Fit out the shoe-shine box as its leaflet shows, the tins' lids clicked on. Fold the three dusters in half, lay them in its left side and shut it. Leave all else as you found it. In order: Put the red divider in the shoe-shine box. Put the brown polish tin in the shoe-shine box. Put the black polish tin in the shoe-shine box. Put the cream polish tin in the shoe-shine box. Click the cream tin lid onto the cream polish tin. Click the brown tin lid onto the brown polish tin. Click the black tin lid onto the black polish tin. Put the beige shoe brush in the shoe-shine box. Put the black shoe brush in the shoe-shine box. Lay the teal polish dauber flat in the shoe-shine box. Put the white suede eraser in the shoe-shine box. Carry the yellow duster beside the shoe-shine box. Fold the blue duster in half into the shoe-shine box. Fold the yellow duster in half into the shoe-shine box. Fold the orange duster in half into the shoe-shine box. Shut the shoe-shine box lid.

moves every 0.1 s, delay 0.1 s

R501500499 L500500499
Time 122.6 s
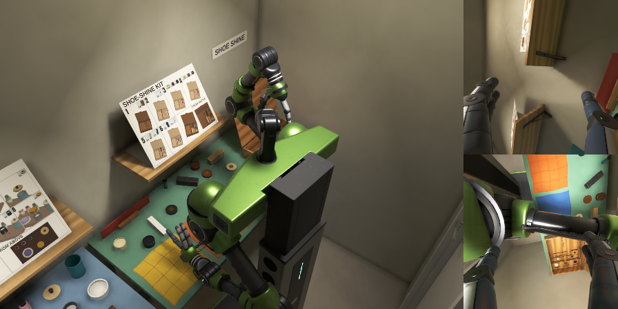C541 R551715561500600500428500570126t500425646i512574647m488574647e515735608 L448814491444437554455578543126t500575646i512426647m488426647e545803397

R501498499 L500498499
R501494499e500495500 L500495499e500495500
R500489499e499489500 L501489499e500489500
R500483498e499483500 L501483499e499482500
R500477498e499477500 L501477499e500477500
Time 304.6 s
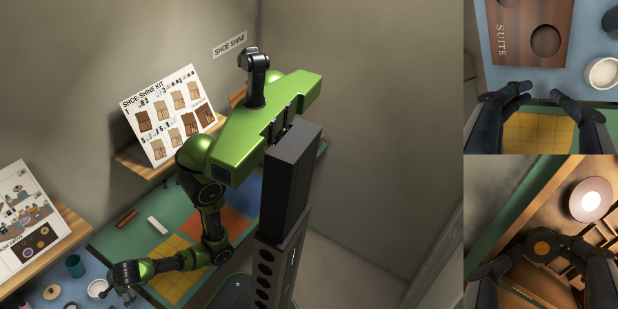C541 R583837701499600500520500402049t500467645i512533646m488534646e562770602 L409823421497600496423501564028t500523645i512479646m488478647e494793454

R501500499
hold
hold
hold
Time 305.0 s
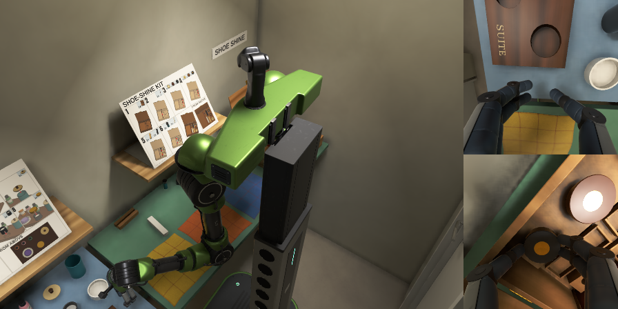C541 R583837701500600500520500402049t500467645i512533646m488534646e562770602 L409823421497600496423501564028t500523645i512479646m488478647e494793454

R501499498t500511498i500491498m500491498
Rt500499500i500499500m500499500
R501499497t500499500i500501500m500501500
Rt500498500i500503500m500503500
Rt500497500i500504500m500504500
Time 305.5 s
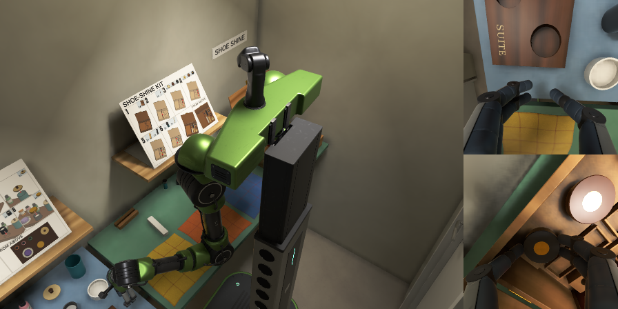C541 R583837701500600500520500402053t500465645i512535646m488535646e562770601 L409823421497600496423501564028t500523645i512479646m488478647e494793454

R500498498
Ri500501500m500501500
Rt500498500
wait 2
R500490499
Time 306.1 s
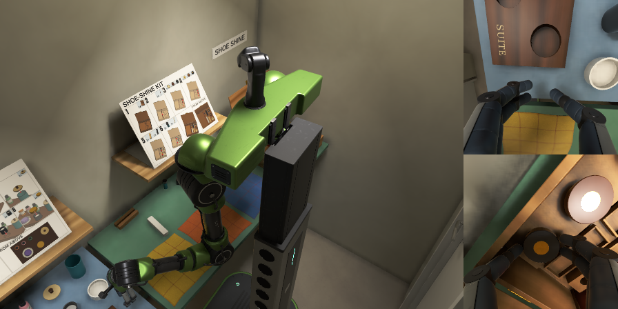C541 R583837701500600500520500402059t500462645i512537646m488538646e562770601 L409823421497600496423501564028t500523645i512479646m488478647e494793454

R500480499t500495500i500503500m500503500
R501467493t500496500
R503461486501501501500
R508465476506503503500
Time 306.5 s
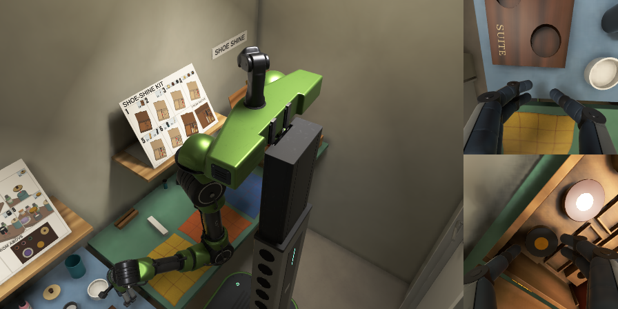C541 R583830700500600501520501402064t500458645i512539646m488540646e562772599 L409823421497600496423501564028t500523645i512479646m488478647e494793454

R512475469511505505500
R514485467515507507500i500501501
R513488471517509508500
R510488478517510509500
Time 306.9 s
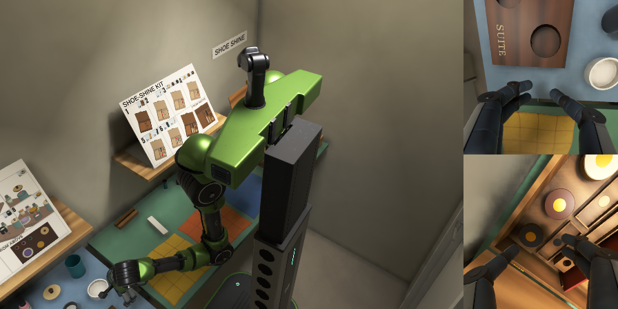C541 R587822691494599513513514402066t500458645i512541646m488541646e561781584 L409823421497600496423501564028t500523645i512479646m488478647e494793454

R506487483516511510500
R504486488514511511500
R503486490513512512500
R503485492513512513500
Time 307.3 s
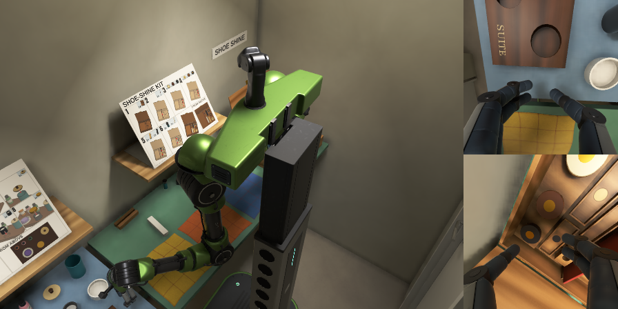C541 R589817686486594532498532405066t500458645i512541647m488541646e560786574 L409823421497600496423501564028t500523645i512479646m488478647e494793454

R503485492514512513500
R502484492514512512500
R502484492514512512500
R502484492514512512500
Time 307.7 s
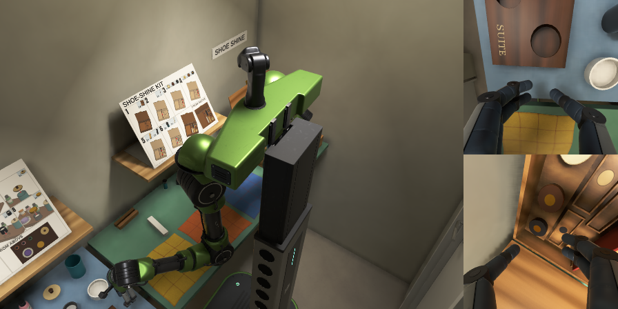C541 R590812684478584549479545413066t500458645i512541647m488541646e557789566 L409823421497600496423501564028t500523645i512479646m488478647e494793454

R501484492514512512500
R501485492513511513500
R502484491512510515500
R502484490512508516500
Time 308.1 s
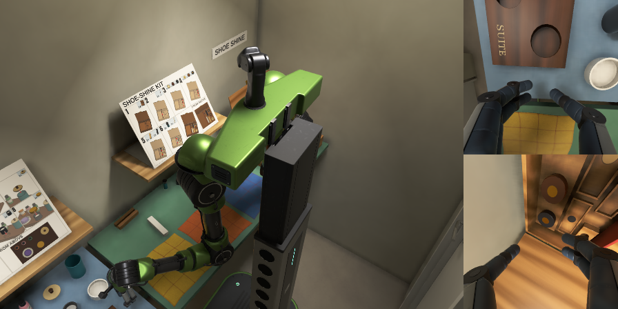C541 R590807682474572564461553425066t500458645i512541647m488541646e554791559 L409823421497600496423501564028t500523645i512479646m488478647e494793454

R501484489511508517500
R501483489511508517500
R501483489511508517500
R500483489511507517500
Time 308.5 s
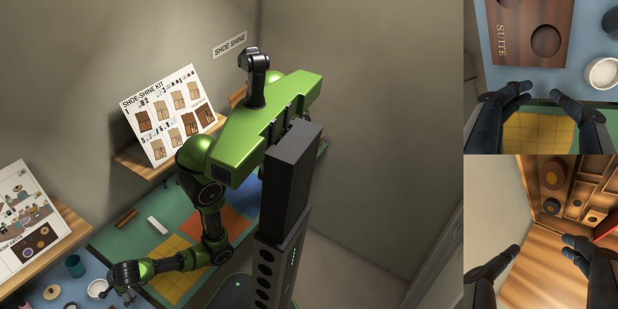C541 R591801679468557576444553436066t500458645i512541647m488541646e552792554 L409823421497600496423501564028t500523645i512479646m488478647e494793454

R500484488512507517500
R500483488512507517500
R499484487511507517500
R499483488510507516500
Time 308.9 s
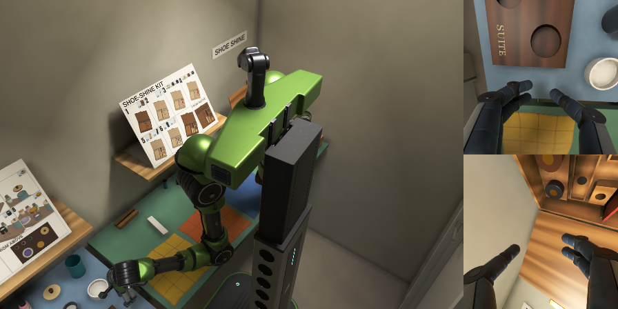C541 R591795676465540585428547449066t500458645i512541647m488541646e548793548 L409823421497600496423501564028t500523645i512479646m488478647e494793454

R499485489509506515500
R500488491508505512500
R500490493506504509500
R500495495504503505500
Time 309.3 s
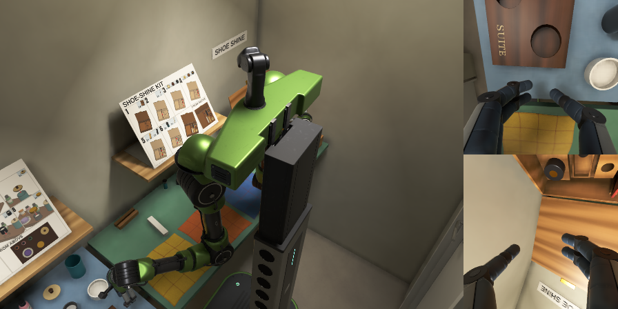C541 R590790672466525591418539458066t500458645i512541647m488541646e545794544 L409823421497600496423501564028t500523645i512479646m488478647e494793454

hold
R500499499
hold
hold
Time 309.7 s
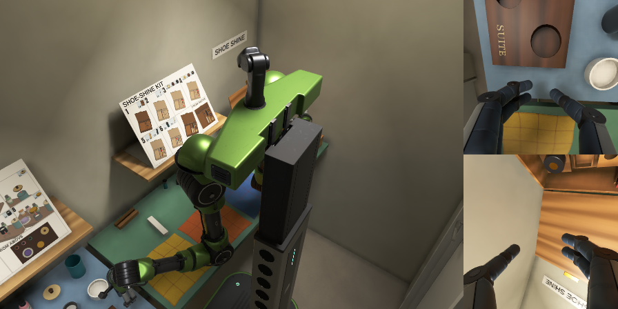C541 R590789672467522592416537461066t500458645i512541647m488541646e545794543 L409823421497600496423501564028t500523645i512479646m488478647e494793454

hold
hold
R500500500
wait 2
R501499500500500501500
R502494499503501503500
R506486496507504508500
R511476493512507515500
R517466487518510523500
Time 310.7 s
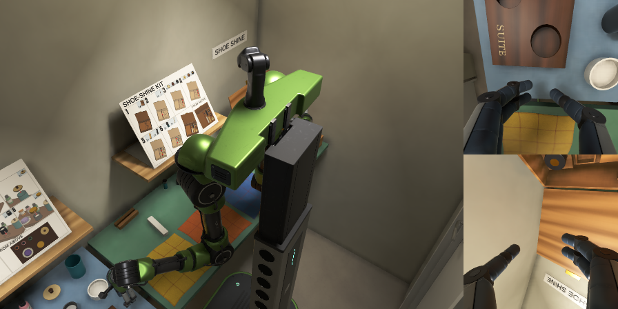C541 R591786671468516593413535464066t500458645i512541647m488541646e544794542 L409823421497600496423501564028t500523645i512479646m488478647e494793454

R525458480524513530500
R535453470530517536500
R546452459534520542500
R555457445539522547500
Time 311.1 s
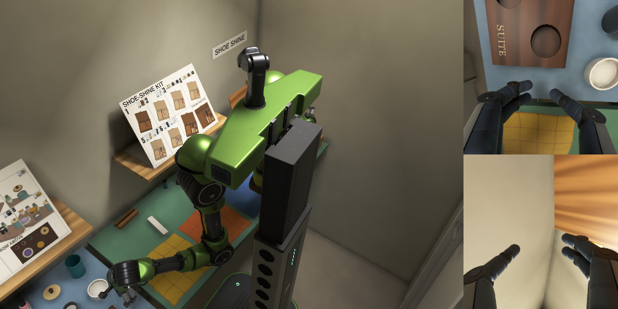C541 R601771664484480597401508485066t500458645i512541647m488541646e541793538 L409823421497600496423501564028t500523645i512479646m488478647e494793454

R563467431542524551500
R568482417545527553500
R567503405546529555500
R561525398546532555500
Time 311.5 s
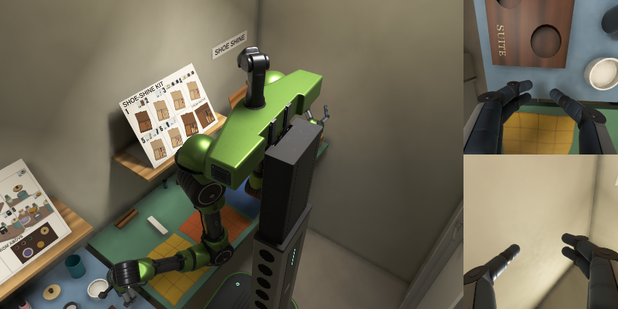C541 R623760641534442574412452503066t500458645i512541647m488541646e535793531 L409823421497600496423501564028t500523645i512479646m488478647e494793454

R549545395545534554500
R533562397542535552500
R515573403538535550500
R497577413533535547500
